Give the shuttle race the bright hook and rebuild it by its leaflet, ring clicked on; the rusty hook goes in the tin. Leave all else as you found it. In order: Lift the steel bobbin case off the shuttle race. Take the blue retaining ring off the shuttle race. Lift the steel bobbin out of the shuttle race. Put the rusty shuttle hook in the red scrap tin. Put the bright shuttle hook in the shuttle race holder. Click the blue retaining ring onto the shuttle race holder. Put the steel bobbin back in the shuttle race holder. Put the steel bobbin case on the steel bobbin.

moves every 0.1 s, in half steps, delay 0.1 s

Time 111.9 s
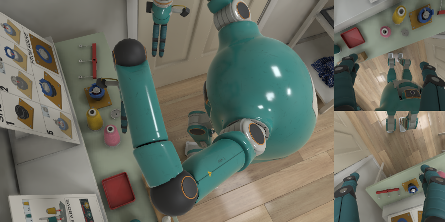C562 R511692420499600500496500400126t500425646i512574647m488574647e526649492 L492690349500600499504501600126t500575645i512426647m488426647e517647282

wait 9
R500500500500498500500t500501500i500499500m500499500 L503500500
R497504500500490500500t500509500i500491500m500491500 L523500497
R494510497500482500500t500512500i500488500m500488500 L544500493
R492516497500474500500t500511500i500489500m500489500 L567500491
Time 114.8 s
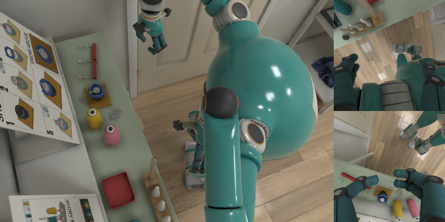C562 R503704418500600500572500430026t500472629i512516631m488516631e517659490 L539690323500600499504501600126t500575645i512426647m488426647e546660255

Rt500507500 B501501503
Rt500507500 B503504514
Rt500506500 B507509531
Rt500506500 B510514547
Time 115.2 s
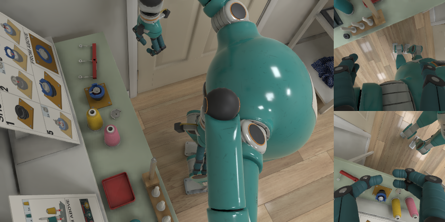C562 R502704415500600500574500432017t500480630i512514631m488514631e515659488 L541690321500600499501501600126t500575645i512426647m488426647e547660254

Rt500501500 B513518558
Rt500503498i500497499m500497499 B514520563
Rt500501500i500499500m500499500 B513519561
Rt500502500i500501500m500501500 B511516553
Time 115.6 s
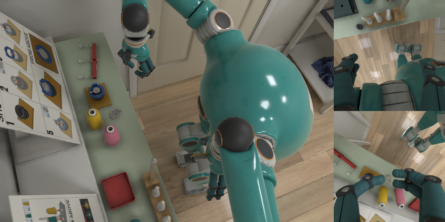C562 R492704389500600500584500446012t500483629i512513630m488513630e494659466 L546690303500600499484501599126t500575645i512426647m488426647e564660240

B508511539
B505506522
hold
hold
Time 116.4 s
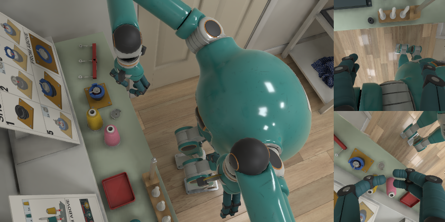C562 R489704375500600500589500455012t500485629i512514631m488514631e480659448 L552690295500600499474501597126t500575645i512426647m488426647e578660232

R463500517500472497500
R443500525499456496500
R429500530499444496500
R420500533500438497500
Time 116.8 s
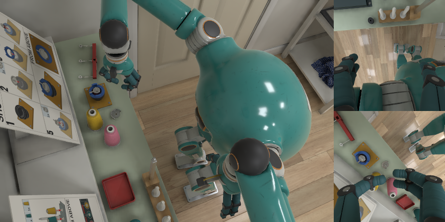C562 R479704379502600500598498479012t500485629i512514631m488514631e480662451 L551690295500600499474501597126t500575645i512426647m488426647e578660232

R419502534500436497500e501516516
R425510532500436497500
R433522529499438499500
R453556521499460499500
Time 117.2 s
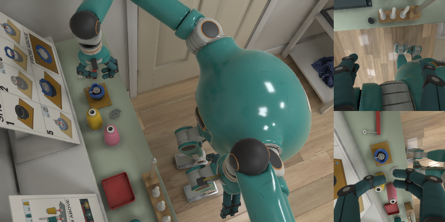C562 R463706386505600502597495525012t500485629i512514631m488514631e480667454 L552690295500600499474501597126t500575645i512426647m488426647e578660232

R472586514500484500500
R489590506
R497578500
R501558499e501516510
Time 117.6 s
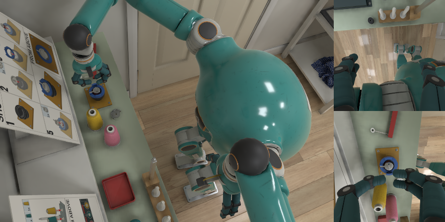C562 R457723389506600502593494537012t500485629i512514631m488514631e479675456 L551690295500600499474501597126t500575645i512426647m488426647e578660232

R500536500
R500518500
hold
hold
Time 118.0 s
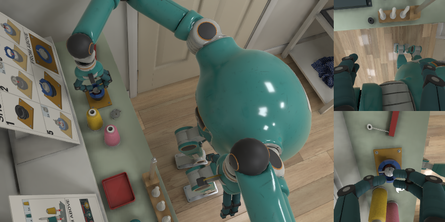C562 R457730389505600502593494537012t500485629i512514631m488514631e479678457 L551690295500600499474501597126t500575645i512426647m488426647e578660232

hold
R501510501
R503520503
R501522504
R500520503
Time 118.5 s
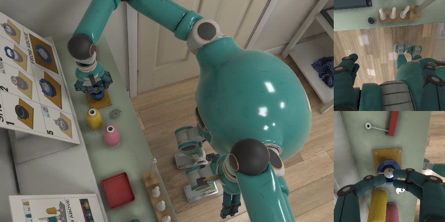C562 R457732389505600502593494537012t500485629i512514631m488514631e479679458 L551690295500600499474501597126t500575645i512426647m488426647e578660232

hold
R501504499
hold
hold
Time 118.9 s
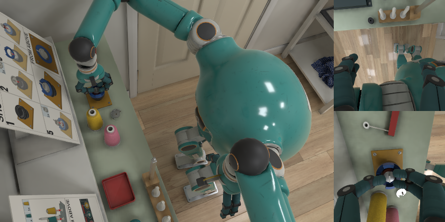C562 R458735389505600502593494537012t500485629i512514631m488514631e479680458 L551690295500600499474501597126t500575645i512426647m488426647e578660232

Rt500504500i500496500m500496500
Rt500505500i500495500m500495500
Ri500495500m500495500
Rt500504500i500495500m500495500
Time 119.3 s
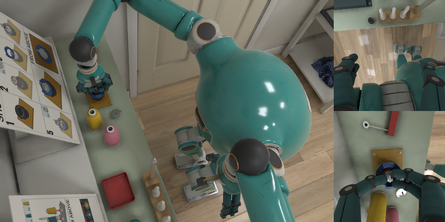C562 R458735389505600502593494537005t500488629i512511631m488511631e479680458 L551690295500600499474501597126t500575645i512426647m488426647e578660232

Rt500503500i500495500m500495500
Rt500503500i500495500m500495500
Rt500499500i500499500m500499500
Rt500501498i500499498m500499498
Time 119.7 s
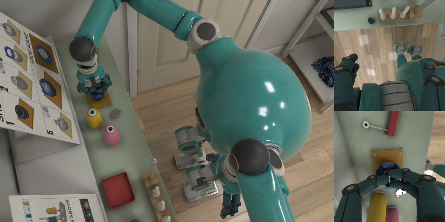C562 R458735389505600502593494537000t500491630i512507631m488507631e479680458 L552690295500600499474501597126t500575645i512426647m488426647e578660232

Rt500504497i500497497m500497497
Rt500506496i500496497m500496497
hold
Ri500496498m500496498
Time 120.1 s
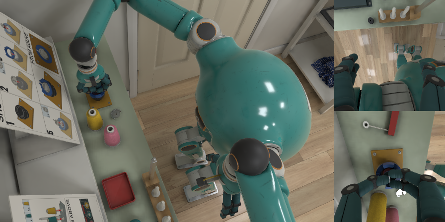C562 R458735389505600502593494537000t500492628i512507630m488507630e479680458 L551690295500600499474501597126t500575645i512426647m488426647e578660232

hold
hold
R500488500
R500474500
R500464503
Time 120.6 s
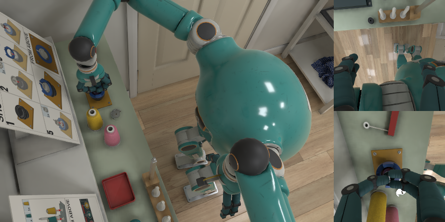C562 R458733389505600502593494537000t500492628i512507630m488507630e479680458 L551690295500600499474501597126t500575645i512426647m488426647e578660232

R504466510500506500500
R517478534500524500500
R530492560501544499500
R537500575501556499500
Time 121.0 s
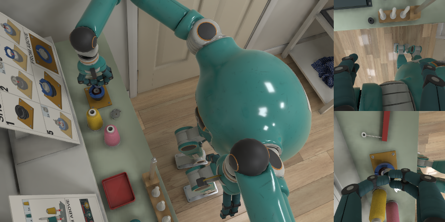C562 R460727394505600502597495526000t500492628i512507630m488507630e481677461 L551690295500600499474501597126t500575645i512426647m488426647e578660232

R540508575500558500500
R532534558500544500500
R519560537499526499500
R508564517500512497500e514506514
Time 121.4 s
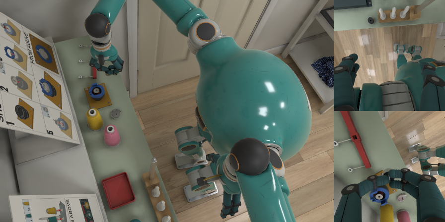C562 R468732408505600499599495490000t500492628i512507630m488507630e493676476 L552690295500600499474501597126t500575645i512426647m488426647e578660232

R501552504
R500536500
R500524500t500503499m500497499
R500512500t500501500i500499500m500499500
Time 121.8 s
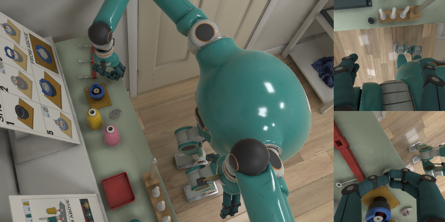C562 R468742410506600499599494486000t500492628i512507630m488507630e495677478 L551690295500600499474501597126t500575645i512426647m488426647e578660232

Rt500499500i500501500m500501500
Rt500498500i500502500m500502500
Rt500497499i500504499m500504499
Rt500496500i500505500m500505500
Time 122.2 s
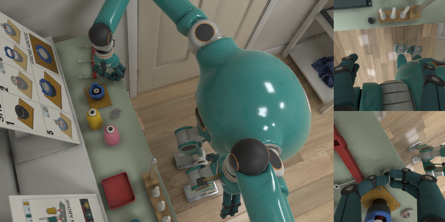C562 R468743410506600499599494486001t500490629i512508630m488508630e495678478 L551690295500600499474501597126t500575645i512426647m488426647e578660232

hold
Ri500504501m500503501
Rt500498500m500502500
Rt500499500
Rt500499501m500501500
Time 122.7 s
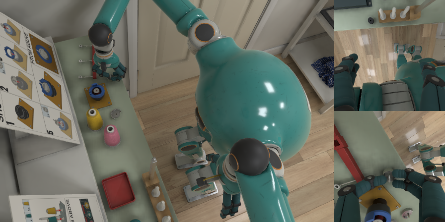C562 R468743410506600499599494486011t500486629i512514630m488513630e495678478 L551690295500600499474501597126t500575645i512426647m488426647e578660232

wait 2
R500478500
R499456499t500496500i500504500m500504500
R496452493500506503500t500487500i500512500m500513500
R493462487501512501500t500481503i500520504m500521504
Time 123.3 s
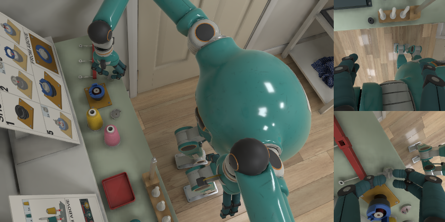C562 R468739409506600499599494486012t500485630i512514631m488514630e495677478 L551690295500600499474501597126t500575645i512426647m488426647e578660232

R492468483500516500500t500480508i500520508m500520508
R490472482500520500500t500486508
R490480484501526501500i500508505m500508505
R490488482501532501500m500503502
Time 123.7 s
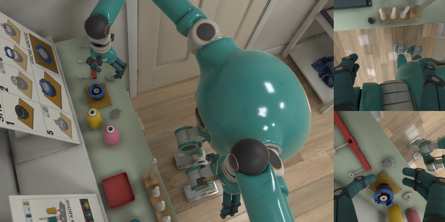C562 R466731406505600499597495475055t500463636i512535637m488535637e493675475 L551690295500600499474501597126t500575645i512426647m488426647e578660232

R489494480501536501500
R489496480501536501500
R489498480501536501500
R488498479501534501500
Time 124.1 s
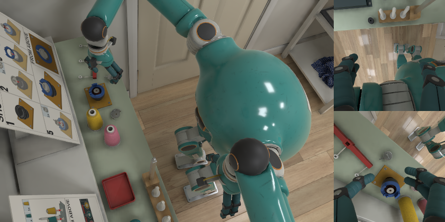C562 R464729402504600499587496451060t500461639i512538639m488538639e490675472 L551690295500600499474501597126t500575645i512426647m488426647e578660232

R488500476501534501500e483494477
R488500476501536501500
R488500476501536501500
R489500477501536501500
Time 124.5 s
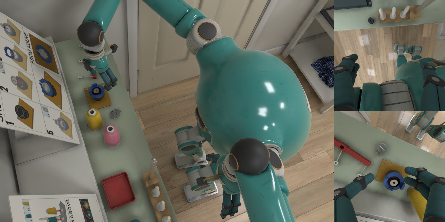C562 R461729397502600499571498430060t500461638i512538639m488538639e486675467 L551690295500600499474501597126t500575645i512426647m488426647e578660232

R488500479501534501500
R489502480501530501500
R490502482501530501500
R490504482501528501500
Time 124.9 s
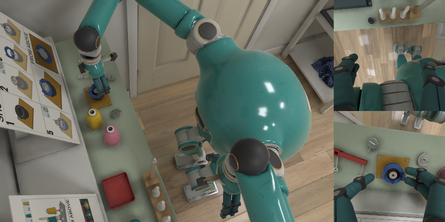C562 R459729392501600500551499414060t500461638i512538639m488538639e483675463 L551690295500600499474501597126t500575645i512426647m488426647e578660232

R493516487500518500500
R496528493499508501500
R499532499
R501528499500500500500
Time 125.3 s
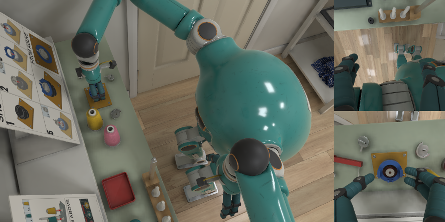C562 R457732389500600500538500407060t500461638i512538639m488538639e481677460 L551690295500600499474501597126t500575645i512426647m488426647e578660232

R501516499
R501506501
hold
Rt500502497i500496494m500496494
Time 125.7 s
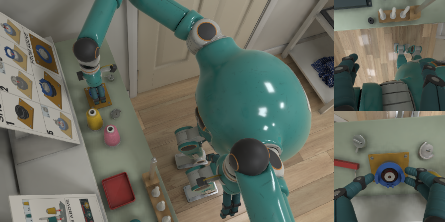C562 R457736389500600500537500407060t500461638i512538639m488538639e480678460 L551690295500600499474501597126t500575645i512426647m488426647e578660232

Rt500505493i500495493m500495493
Rm500495493
Ri500498498m500495496
Rt500501500i500499500m500499500
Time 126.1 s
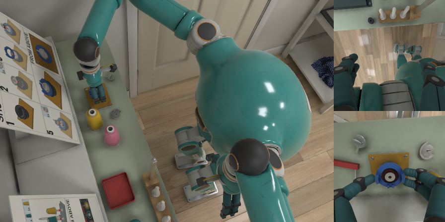C562 R457736389500600500538500407052t500465633i512534633m488534633e480678460 L551690295500600499474501597126t500575645i512426647m488426647e578660232

Rt500506503i500492498m500493499
Rt500516500i500485496m500487497
Rt500524495i500480494m500481494
Ri500482494
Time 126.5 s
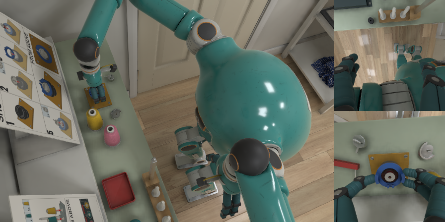C562 R457736389500600500538500407049t500466635i512532633m488532632e480678460 L552690295500600499474501597126t500575645i512426647m488426647e578660232

Rt500523488i500482491m500482492
hold
hold
R500496500m500483493
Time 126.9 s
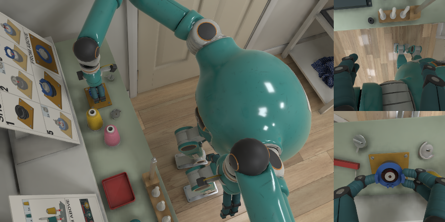C562 R457736389500600500538500407047t500467635i512532632m488531631e480678460 L551690295500600499474501597126t500575645i512426647m488426647e578660232

R500488500
R500482500
R503480500e504484501
R517478492
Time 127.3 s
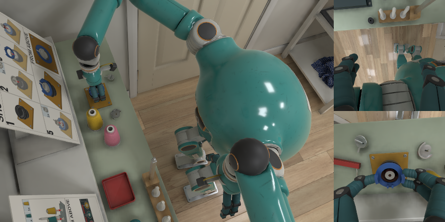C562 R457735389500600500538500407047t500467634i512532631m488531631e480678460 L551690295500600499474501597126t500575645i512426647m488426647e578660232

R538478482
R564486465
R581496449
R584500432
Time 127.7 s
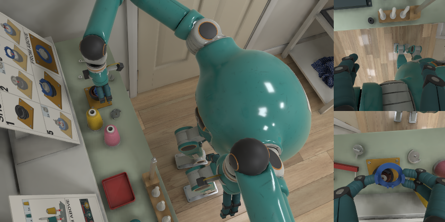C562 R465730385500600500538500407047t500467634i512532631m488531631e480675458 L551690295500600499474501597126t500575645i512426647m488426647e578660232

R577500419
R572500413e468490408
R566500410i500483494e474486399
R556500406
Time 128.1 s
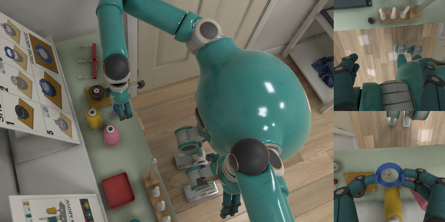C562 R482730368500600500538500407047t500467634i512532631m488531631e474673442 L551690295500600499474501597126t500575645i512426647m488426647e578660232

R543506404
R525528417
R508550436
R500558466499500499500
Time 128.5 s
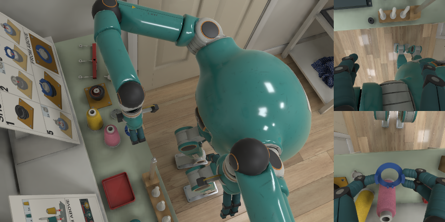C562 R492732348500600500538500407047t500467634i512532631m488531631e470674420 L552690295500600499474501597126t500575645i512426647m488426647e578660232

R499552490
R500538500e497518500
R501526501t500517493i500487496m500487496e500506497
R500512500t500506498i500495499m500495499
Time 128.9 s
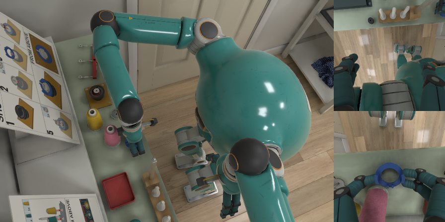C562 R492743344500600500537500407047t500467634i512532631m488531631e469680415 L551690295500600499474501597126t500575645i512426647m488426647e578660232

Rt500499501i500500501m500501500
Rt500499502i500502503m500502500
Rt500497505i500503505m500503502
Rt500497506i500504507m500504505
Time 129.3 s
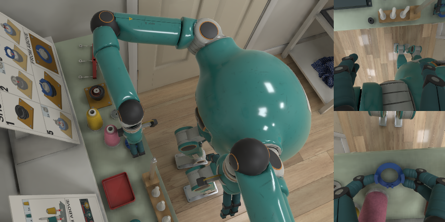C562 R492745344500600500538500407051t500465635i512533633m488533631e469680415 L551690295500600499474501597126t500575645i512426647m488426647e578660232

Rt500496505i500504507m500506509
Rt500496501i500502503m500504506
Rt500496499
Rt500496497i500500499
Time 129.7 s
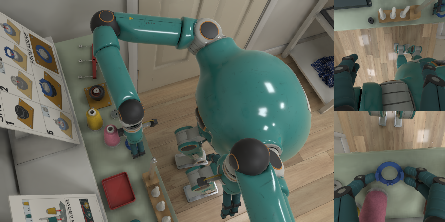C562 R492744344500600500538500407058t500464639i512538640m488539639e469680415 L552690295500600499474501597126t500575645i512426647m488426647e578660232

Rt500499496
hold
Rt500500499
Rt500499502m500499500
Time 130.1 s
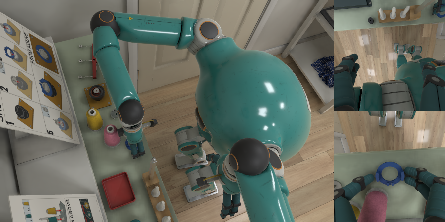C562 R492745344500600500538500407060t500461636i512538639m488539639e469680415 L551690295500600499474501597126t500575645i512426647m488426647e578660232

Rt500499503
R500498500
R500478500
R499452504500498500500t500502498i500496494m500495494
R488432525500492500500t500512491i500488491m500488491
R478430549500482500500t500512492m500489492
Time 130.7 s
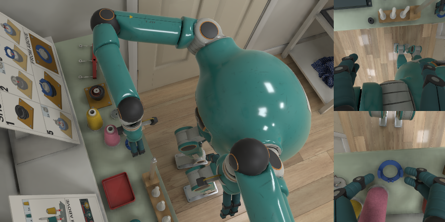C562 R492740344500600500538500408059t500461638i512537638m488537638e469678416 L551690295500600499474501597126t500575645i512426647m488426647e578660232

R465454576500472500500i500490496m500490496
R457482596500464500500i500494499m500494499e513498605
R447498600500460500500i500495500m500495500e520506609
R435500594501458501500t500502500i500495500m500495500e526506601
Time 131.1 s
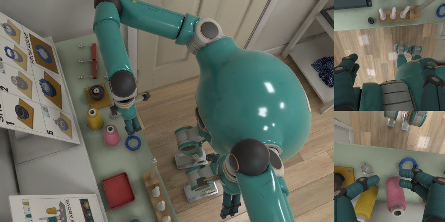C562 R485730360500600499555499417035t500473629i512525631m488525631e471674434 L551690295500600499474501597126t500575645i512426647m488426647e578660232

R426502587501458501500t500503500
R417500578500460500500t500506500i500500499m500500499
R416500571500462500500t500508499i500499499m500498499
R423502561501466501500t500500499i500499500m500499500
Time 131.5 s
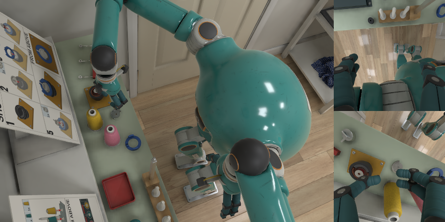C562 R469730379500600499578499438028t500476629i512521630m488521631e477676454 L552690295500600499474501597126t500575645i512426647m488426647e578660232

R449514542501476501500t500502498i500495499m500495499
R473524521501488501500t500498501i500501501m500501501
R490520507t500503500i500499500m500498500
Rt500500501i500502501m500502501
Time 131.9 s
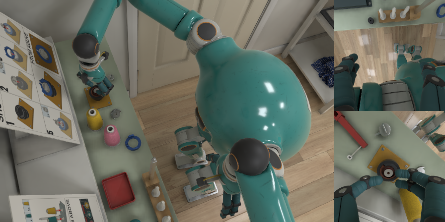C562 R457732389501600500588499453022t500479628i512518630m488518630e480679460 L551690295500600499474501597126t500575645i512426647m488426647e578660232

R500500500500498500500
hold
R500500500
R500502500
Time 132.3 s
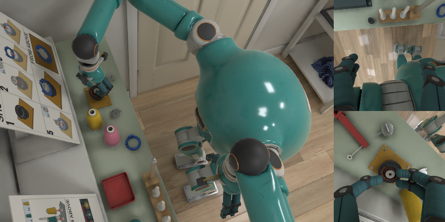C562 R457733389500600500589500454024t500479629i512520631m488520631e480679460 L551690295500600499474501597126t500575645i512426647m488426647e578660232

R500508500
R503512500
R503514500e501496501
R500512500e501496501
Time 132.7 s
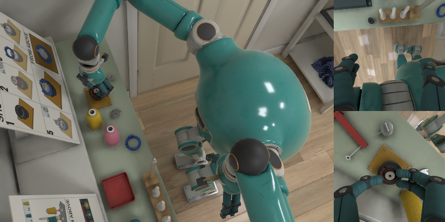C562 R457735389500600500589500454024t500479629i512520631m488520631e480680460 L551690295500600499474501597126t500575645i512426647m488426647e578660232

R500506500
hold
hold
Rt500504500i500496500m500496500
Rt500505500i500495500m500495500
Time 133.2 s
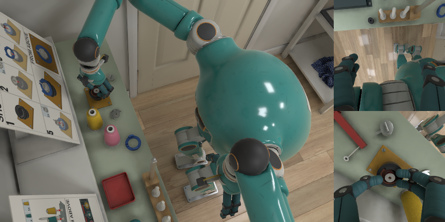C562 R457736389500600500589500454024t500479629i512520631m488520631e480679460 L551690295500600499474501597126t500575645i512426647m488426647e578660232

Ri500495500m500495500
Rt500503500i500495500m500495500
Rt500502500i500495500m500495500
Rt500503500i500495500m500495500
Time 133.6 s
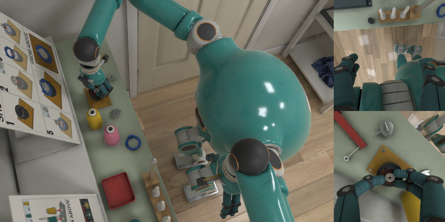C562 R457736389500600500589500454014t500484629i512515631m488515631e480679460 L551690295500600499474501597126t500575645i512426647m488426647e578660232

Rt500498500i500495500m500499500
Rt500500499i500499500m500499499
Rt500502498i500498498m500497498
Rt500504498i500498498
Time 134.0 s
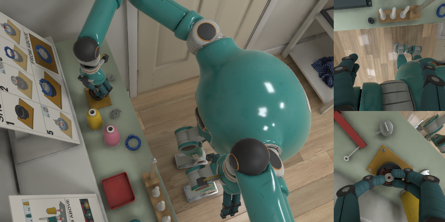C562 R457736389500600500589500454012t500483629i512511631m488513631e480679460 L552690295500600499474501597126t500575645i512426647m488426647e578660232

Rt500503499
Rm500496498
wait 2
R499490499
R500478500
